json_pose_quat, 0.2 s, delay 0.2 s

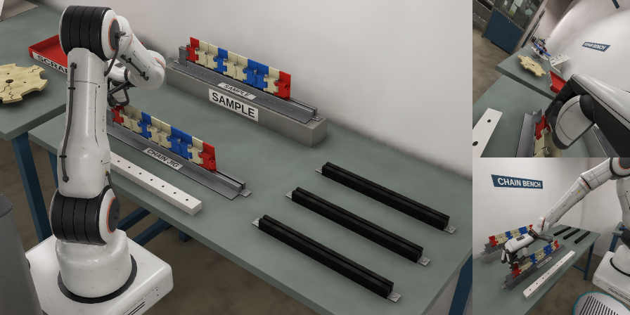R 512 470 105, 10 34 -93, 20 91 35, 0, tips 30 62 114, 24 69 177, 9 62 106, -14 57 94, -32 55 85. Base. Camera -471 -874 1097, 60 53 -60, 65 -76 -2
{"arm": {"position": [0.512, 0.470, 0.105], "rotation": [0.034, 0.108, 0.978, 0.177], "gripper": 0.000, "thumb": [0.030, 0.062, 0.114], "index": [0.024, 0.069, 0.177], "middle": [0.009, 0.062, 0.106], "ring": [-0.014, 0.057, 0.094], "little": [-0.032, 0.055, 0.085]}, "base": [0.000, 0.000, 0.000]}

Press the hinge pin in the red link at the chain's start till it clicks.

{"arm": {"position": [0.507, 0.470, 0.126], "rotation": [0.034, 0.108, 0.978, 0.173], "thumb": [0.031, 0.063, 0.114], "little": [-0.032, 0.055, 0.086]}}
